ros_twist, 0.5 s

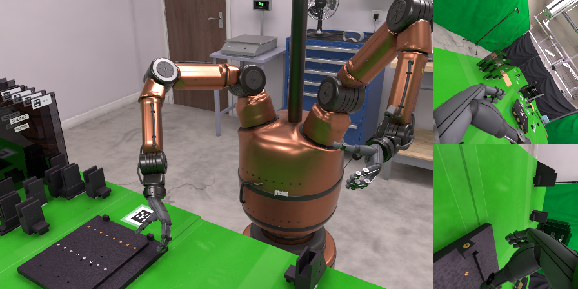R 613 -145 58, 64 -19 -75, 3 98 -22, 81, tips 12 -9 104, 18 87 104, 3 88 105, -11 89 102. L 456 325 357, 71 -68 17, -69 -63 36, 81, tips 13 10 103, 18 -89 104, 3 -89 105, -11 -90 102. Camera 1243 542 768, -74 -52 -42, -56 83 -4

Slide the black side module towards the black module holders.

right_twist: {linear: {x: 0.009, y: -0.005, z: -0.059}, angular: {x: 0.00, y: 0.00, z: 0.02}}
right_gripper: {position: 0.080}
right_thumb: {thumb_x: 0.000, thumb_y: 0.000, thumb_z: 0.000}
right_index: {index_x: 0.000, index_y: 0.000, index_z: 0.000}
right_middle: {middle_x: 0.000, middle_y: 0.000, middle_z: 0.000}
right_ring: {ring_x: 0.000, ring_y: 0.000, ring_z: 0.000}
left_twist: {linear: {x: 0.000, y: 0.000, z: 0.000}, angular: {x: 0.00, y: 0.00, z: 0.00}}
left_gripper: {position: 0.081}
left_thumb: {thumb_x: 0.000, thumb_y: 0.000, thumb_z: 0.000}
left_index: {index_x: 0.000, index_y: 0.000, index_z: 0.000}
left_middle: {middle_x: 0.000, middle_y: 0.000, middle_z: 0.000}
left_ring: {ring_x: 0.000, ring_y: 0.000, ring_z: 0.000}
